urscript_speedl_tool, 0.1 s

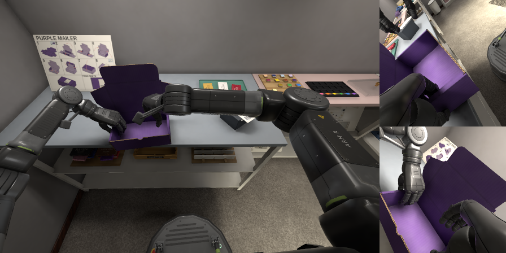R -137 407 371, -18 98 12, -62 -21 76, 50, tips 15 15 125, 21 79 125, 4 79 125, -13 79 122, -27 82 109. L -330 528 388, -5 100 0, -99 -5 -9, 4, tips 15 -40 122, 20 -59 125, 4 -59 124, -12 -59 121, -27 -57 109. Base. Head -5 47. Camera 1339, 1 78 63, 100 -1 0

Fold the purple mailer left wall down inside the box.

speedl(in_tool([-0.003, 0.009, 0.017, -0.12, -0.02, 0.12]), a=5) # right
rq_move(123) # right
set_thumb([0.000, 0.000, 0.000]) # right
set_index([0.000, 0.000, 0.000]) # right
set_middle([0.000, 0.000, 0.000]) # right
set_ring([0.000, 0.000, 0.000]) # right
set_little([0.000, 0.000, 0.000]) # right
speedl(in_tool([-0.027, -0.038, -0.002, 0.00, 0.00, 0.00]), a=5) # left
rq_move(255) # left
set_thumb([0.000, 0.000, 0.000]) # left
set_index([0.000, 0.000, 0.000]) # left
set_middle([0.000, 0.000, 0.000]) # left
set_ring([0.000, 0.000, 0.000]) # left
set_little([0.000, 0.000, 0.000]) # left
set_base([0.000, 0.000, 0.00])
set_head([0.00, 0.00])
